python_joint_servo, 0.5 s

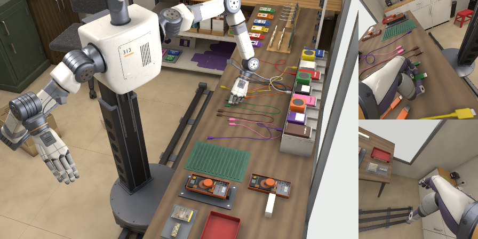R joints -14 59 57 126 75 -102 9, 360 -479 371, 0 0 -100, 100 0 0, 96, tips 15 -12 123, 21 106 124, 4 106 125, -13 107 122, -28 104 102. L joints 65 87 -131 85 -17 47 66, 215 466 -5, -29 -18 -94, -51 86 0, 4, tips 18 -33 105, 18 -60 107, 6 -43 72, -10 -40 64, -21 -39 57. Torso joints 789. Base. Camera 1218 -695 1237, -58 47 -66, 67 74 -6
right.servo_j([-0.250, 1.027, 0.986, 2.199, 1.311, -1.774, 0.159])
right.gripper.move(0.096)
right.move_thumb(0.015, -0.012, 0.123)
right.move_index(0.021, 0.106, 0.124)
right.move_middle(0.004, 0.106, 0.125)
right.move_ring(-0.013, 0.107, 0.122)
right.move_little(-0.028, 0.104, 0.102)
left.servo_j([1.139, 1.511, -2.285, 1.481, -0.295, 0.818, 1.147])
left.gripper.move(0.004)
left.move_thumb(0.018, -0.033, 0.105)
left.move_index(0.018, -0.060, 0.107)
left.move_middle(0.006, -0.043, 0.072)
left.move_ring(-0.010, -0.040, 0.064)
left.move_little(-0.021, -0.039, 0.057)
torso.move(0.789)
base.move(0.000, 0.000, 0.000)

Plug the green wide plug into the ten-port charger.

right.servo_j([-0.250, 1.029, 0.985, 2.201, 1.311, -1.774, 0.162])
left.servo_j([1.133, 1.506, -2.287, 1.477, -0.287, 0.816, 1.138])
left.gripper.move(0.000)
left.move_thumb(0.018, -0.040, 0.103)
left.move_index(0.019, -0.052, 0.104)
left.move_middle(0.006, -0.043, 0.066)
left.move_ring(-0.010, -0.040, 0.058)
left.move_little(-0.021, -0.039, 0.053)
